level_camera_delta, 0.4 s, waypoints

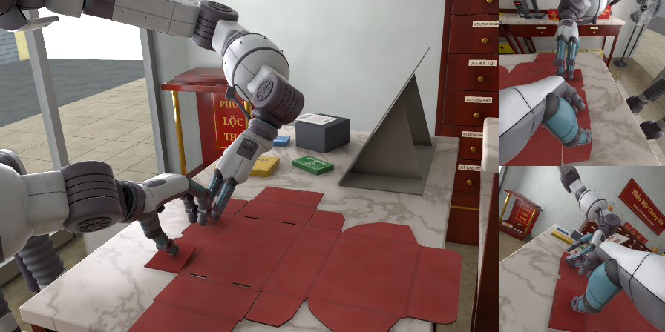R -146 434 812, 24 91 34, 53 -42 74, 54, tips 21 19 154, 30 93 155, 6 94 154. L -99 447 971, -44 86 27, 27 -17 95, 49, tips 22 -23 153, 30 -93 155, 6 -93 154. Base. Camera 482, -2 36 93, 100 6 0

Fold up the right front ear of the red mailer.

R502503499500500500498t500502500i500500500 L500510500502500500512t500500501i500500500m495476504 B500500500
